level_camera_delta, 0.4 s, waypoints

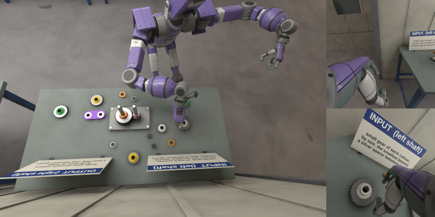R 149 884 257, 3 100 0, -8 0 -100, 28, tips 16 17 107, 16 77 108, 6 44 74, -10 40 66. L 670 761 590, -46 87 -16, -34 0 94, 27, tips 17 -18 107, 17 -76 107, 7 -44 74, -10 -41 66. Base. Camera 944, 6 93 35, 100 -6 0

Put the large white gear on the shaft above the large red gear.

R536547495500500500499t500500500i500500500m500500500r500500500 L500500500500500500501t500500500i500500500m500500499r500500500 B500500500
